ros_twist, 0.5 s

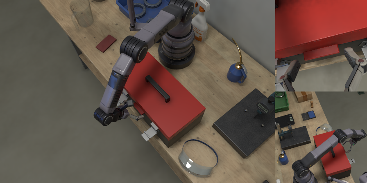R 418 -163 143, -49 50 -71, 71 71 1, 82. Camera 841 -11 1166, -45 -14 -89, -13 99 -9

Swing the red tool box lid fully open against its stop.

twist: {linear: {x: -0.014, y: 0.014, z: -0.018}, angular: {x: 0.00, y: 0.00, z: 0.00}}
gripper: {position: 0.082}
